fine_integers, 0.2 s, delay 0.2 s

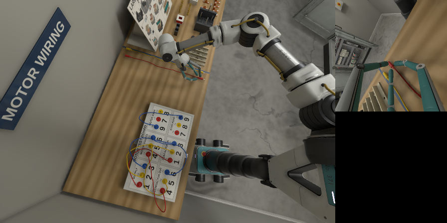R 317 -515 36, -75 15 -65, 63 -13 -76, 20, tips 0 -16 200, 14 9 199, -14 8 200. Base. Camera 565 -60 847, -10 -25 -96, -99 -7 12
31710,-51502,3591,-18404,-15051,6956,1992,0,-1589,19980,1431,856,19935,-1445,798,19951,0,0,0

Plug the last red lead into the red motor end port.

30725,-52035,2358,-18305,-15084,7084,1975,0,-1585,19983,1411,844,19930,-1411,861,19944,-15,-1,1
